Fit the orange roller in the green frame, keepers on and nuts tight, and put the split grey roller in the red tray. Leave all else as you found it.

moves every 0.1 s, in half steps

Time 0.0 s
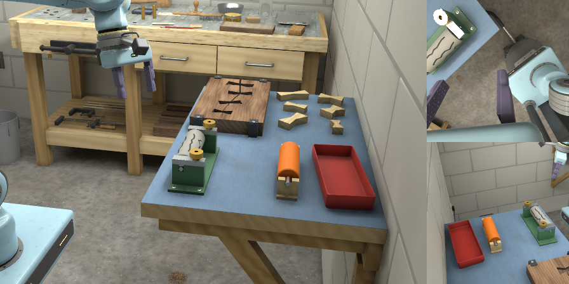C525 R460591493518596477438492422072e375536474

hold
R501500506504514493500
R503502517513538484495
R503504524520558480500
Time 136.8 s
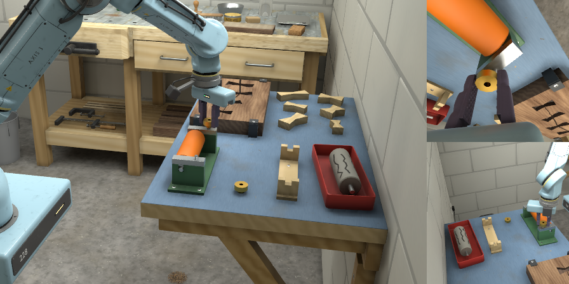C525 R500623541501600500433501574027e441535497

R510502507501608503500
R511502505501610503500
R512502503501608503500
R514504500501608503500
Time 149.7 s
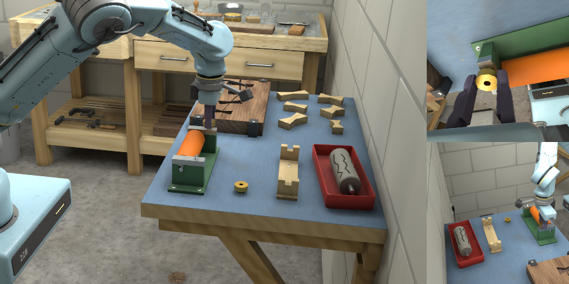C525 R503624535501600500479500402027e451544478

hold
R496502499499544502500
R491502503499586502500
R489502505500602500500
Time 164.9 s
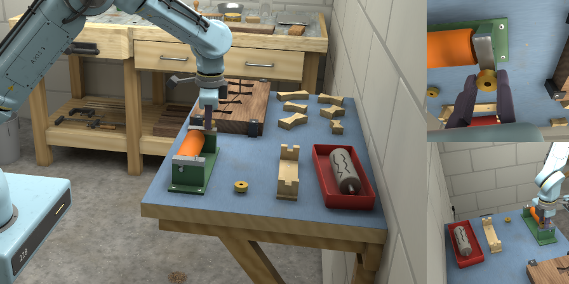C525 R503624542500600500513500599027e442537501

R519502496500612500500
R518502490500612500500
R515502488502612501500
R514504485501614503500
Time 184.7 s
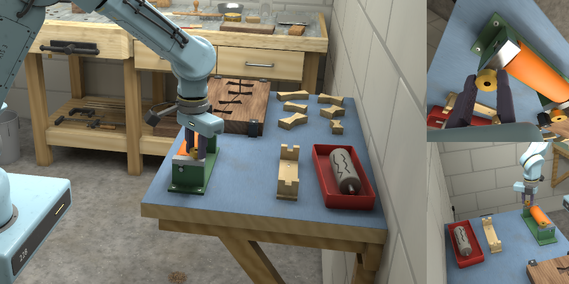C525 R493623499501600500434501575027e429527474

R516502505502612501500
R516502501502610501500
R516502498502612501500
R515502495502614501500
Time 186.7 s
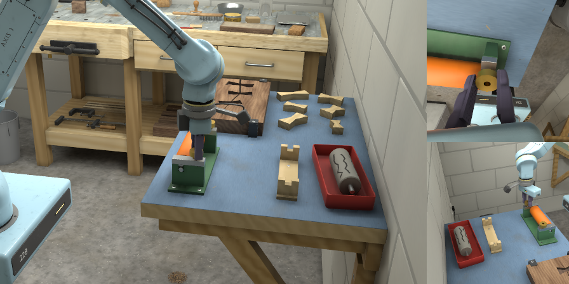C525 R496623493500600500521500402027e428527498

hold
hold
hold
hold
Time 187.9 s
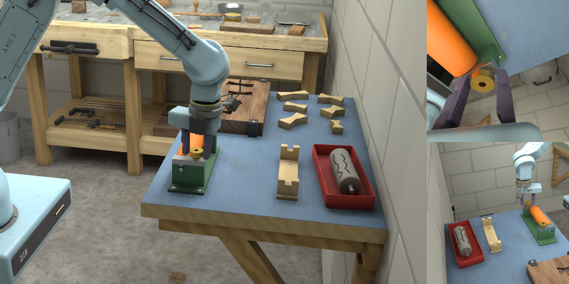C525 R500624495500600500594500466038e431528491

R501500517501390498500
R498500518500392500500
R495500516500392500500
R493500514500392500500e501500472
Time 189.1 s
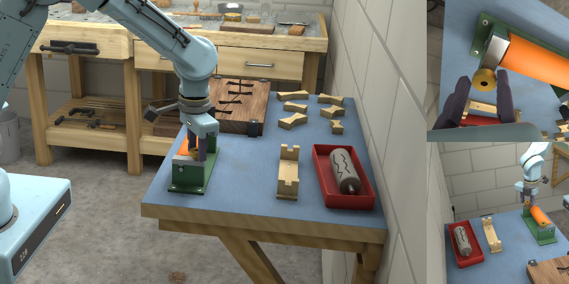C525 R493624500500600500446500584038e430528476

R487500487500394500500e496504462
R491500485500392500500e499506458
R494500484500392500500
R498500484501396498500
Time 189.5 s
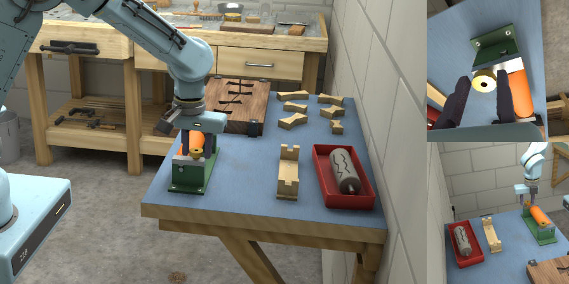C525 R491624497500600499402500519038e429529468

R501500484501396498500
R504500483500396500500
R507500486500396500500
R512500486500396500500
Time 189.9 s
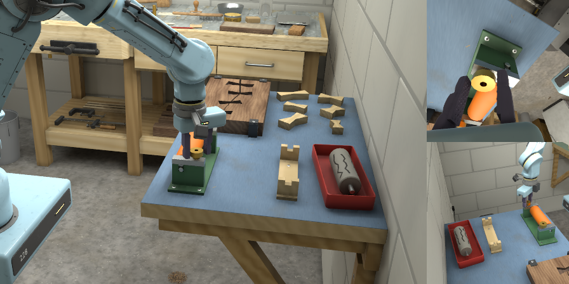C525 R492624494500600500417500444038e430531460

R511500490500414500494
R507500500500452500500
R506500506500488500464
hold
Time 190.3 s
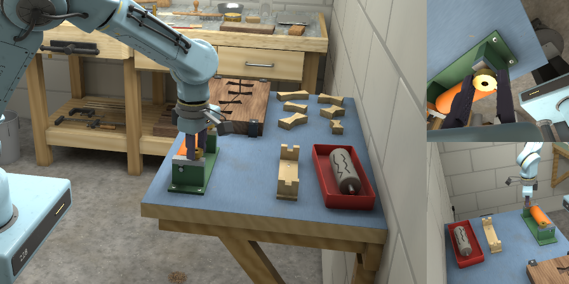C525 R494624494500600500446500416028e432534456

hold
hold
hold
hold
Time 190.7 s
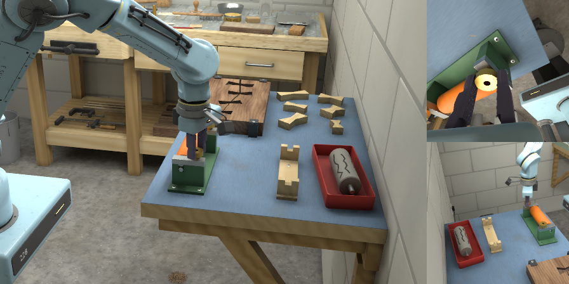C525 R494624494500600500446500416027e432534456

R496502502500544500500
R493502507500590500500e492486523
R493502510500608500500
R495502511500608500500
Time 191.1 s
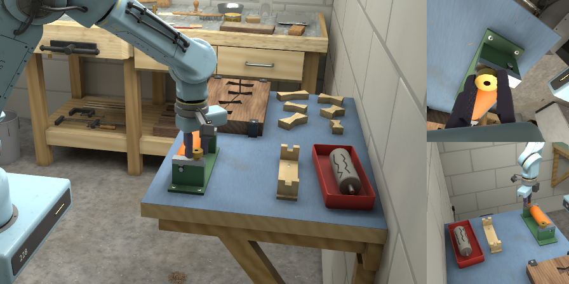C525 R493624495500600500411500454027e431531461

R498502511500606500500
R500502512500606500500
R502502511502606501500
R505502511502608501500
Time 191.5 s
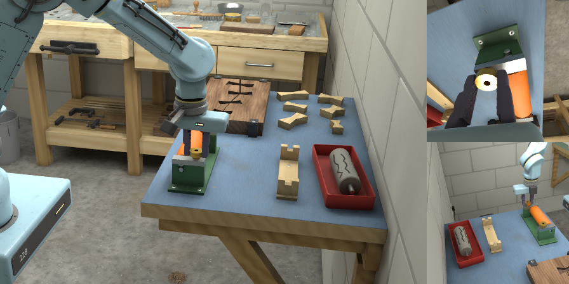C525 R492624498500600500406500533027e430528469

R508502510500608500500
R511502509500608500500
R513502506502612501500
R514502504502612501500e507502522
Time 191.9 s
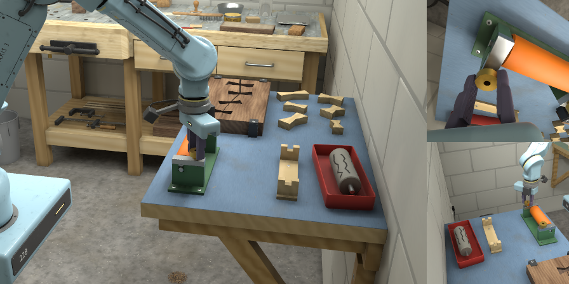C525 R494624499500600500451501587027e430527477

R514502500502610501500
R516502498502612501500
R515502495502612501500
R512502493502610501500
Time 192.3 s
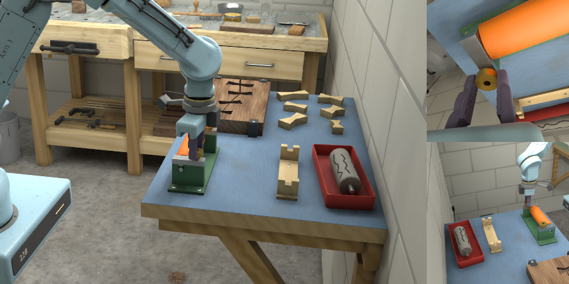C525 R497624500500600499543500590027e431528482

R511502490502610501500
R509502489502610501500
R506504487502612501500
R504504486502610501500
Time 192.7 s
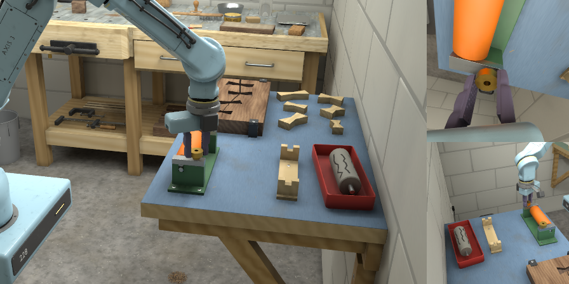C525 R499624498500600500596500528027e431528488

R502504487502612501500
R499504487500610500500e497500515
R496504488500612500500
R493504488502612501500
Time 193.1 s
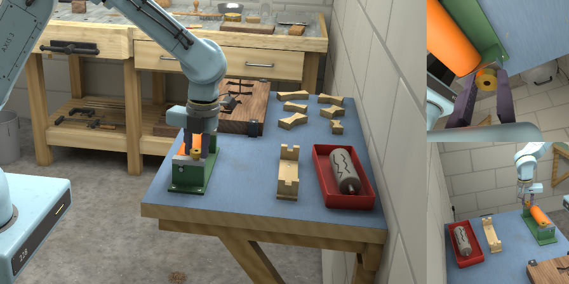C525 R498624495501600500584499446027e430527492

R492504490502610501500
R490504493501610503500
R492504495501580503500
R497504498502538501500
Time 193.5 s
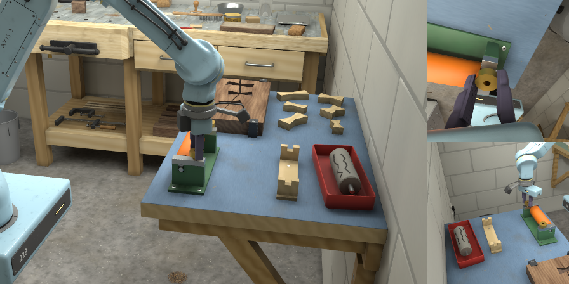C525 R496624493501600500525499403027e428527497

hold
hold
R500504500500498500511
hold
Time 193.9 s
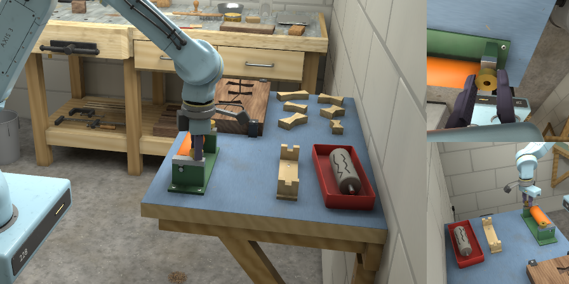C525 R496624493501600499521499402028e428527497

hold
hold
R500500500502496501500
R505500496502482501500
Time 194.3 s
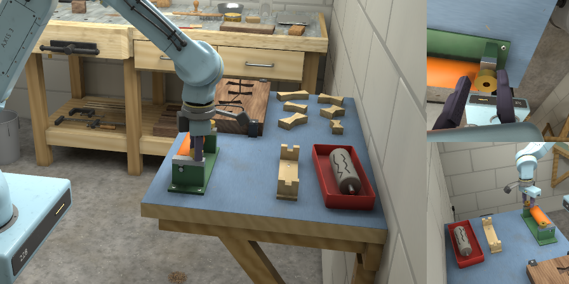C525 R496624493500600500522500402038e429527497

R509500494500462500500
R510500499498432499500
R512500508500406500500
R512498510500394500500
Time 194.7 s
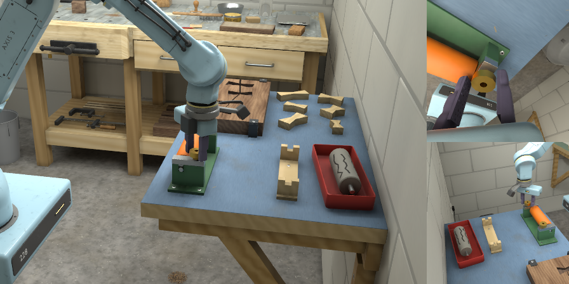C525 R498624493500600500566500425038e430528494

R511500512501394498500
R506500516501392498500e508502474
R503500517500390500500e508502474
R499500516498392499500e505502477
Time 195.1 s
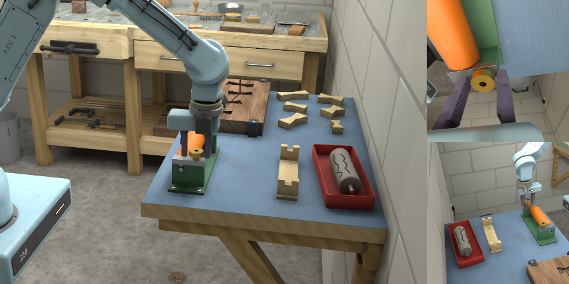C525 R500624496500600500600500497038e432528488

R496500517498394499500
R493500514500392500500
R491500513500390500500
R488500511500392500500
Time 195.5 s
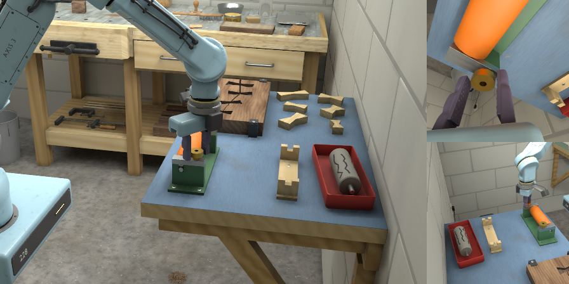C525 R499624499500600500570500571038e432528484

R485500509500392500500
R482500505500392500500
R484500502500392500500
R484500499500394500500
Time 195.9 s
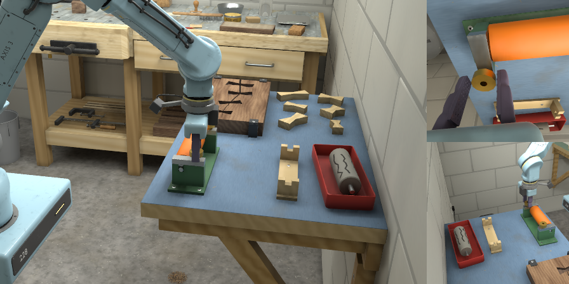C525 R496624501500600500495500600038e431528479

R484500495500394500500
R484500492501390498500e494500462
R486500488501390498500
R490500486500394500500
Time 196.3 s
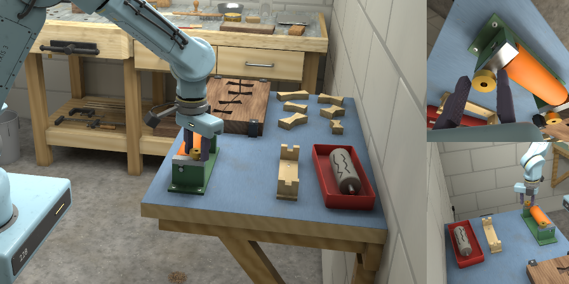C525 R492624499500600500423500564038e430528472

R493500486500394500500
R497500483500392500500
R499500483500394500500
R503500485500398500500
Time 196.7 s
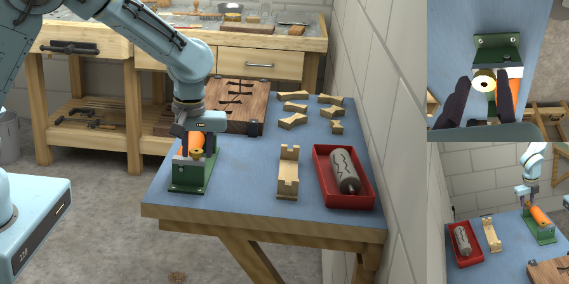C525 R491624496500600500401500489038e430529465

R505500484500398500500
R509500487501396498500e510520456
R510500488500400500494
R509500494500432500500
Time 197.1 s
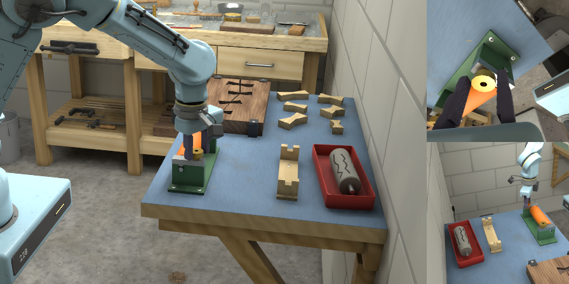C525 R493624493501600500430500429038e432533456

R507500504502474501464
R504500505
hold
hold
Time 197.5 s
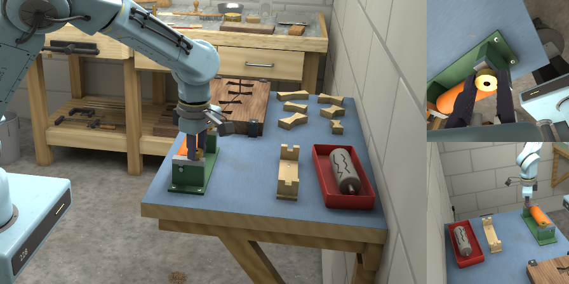C525 R494624494500600500447500415027e433534455

hold
hold
R496500502500546500500
R491500506500592500500
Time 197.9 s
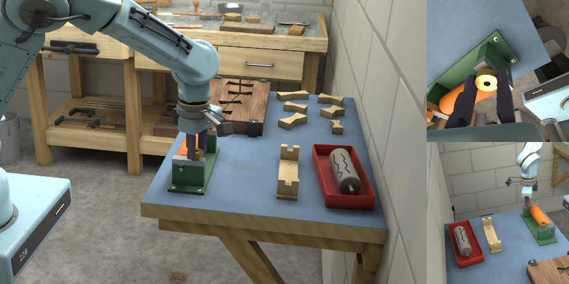C525 R494624494500600500436500423027e433534456

R493500510500608500500
R495500511500608500500
R498500511499604502500
R500500512499604502500
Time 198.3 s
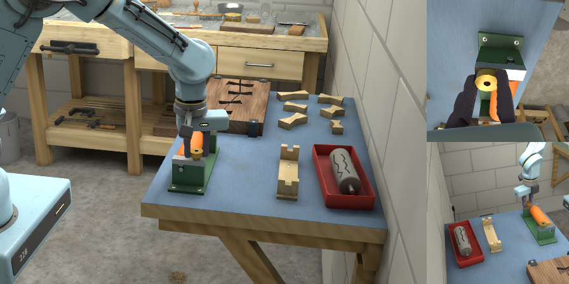C525 R492624496500600500400500494027e430530465

R502502511499606502500e499494531
R505502511499606502500
R508502510499608502500
R511502509501610503500
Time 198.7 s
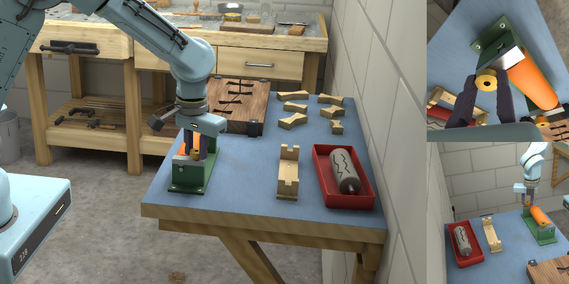C525 R493624499501600500426501567027e430528472

R513502506501612503500
R514502504501610503500
R514502500501614503500
R516502498502612501500
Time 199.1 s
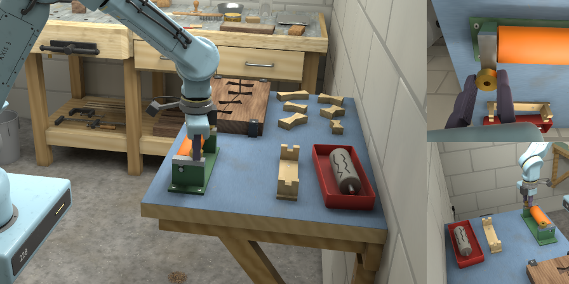C525 R495624500500600500502500600027e430528479

R515502495502610501500
R514502493502612501500e506502516
R511502490502612501500
R510502488502610501500
